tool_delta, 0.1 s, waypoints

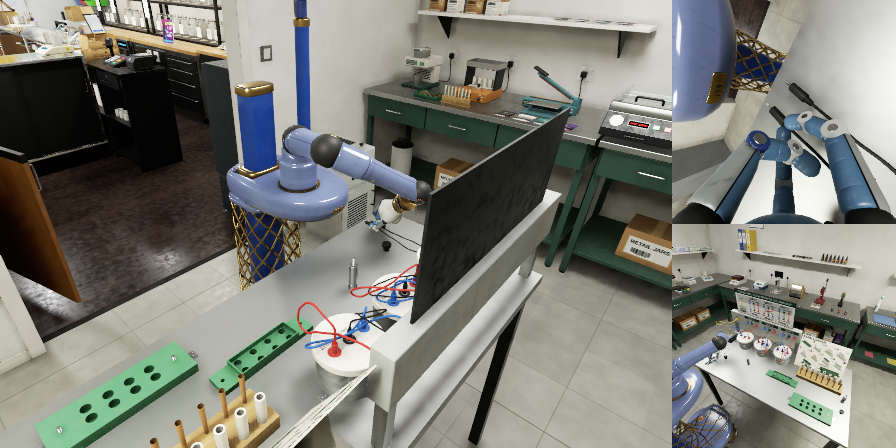R 145 764 1282, -49 73 48, 53 68 -51, 16, tips 0 28 101, 8 5 143, -9 5 144. Base. Camera 794, 1 51 86, 100 -2 0

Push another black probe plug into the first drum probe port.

R501483478500500500484t500500499i493499497m507500497 B500500500
